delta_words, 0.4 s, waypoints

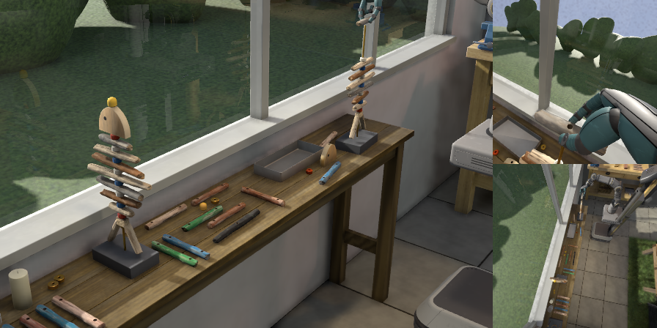R 394 506 2217, -30 85 -44, -83 0 56, 9, tips 13 24 104, 13 54 105, 6 37 53. Base. Camera 957, 0 42 91, 100 0 0

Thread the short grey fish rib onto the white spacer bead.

R down 9 near 1 close 9t501512497i502488497m500500501 B500500500
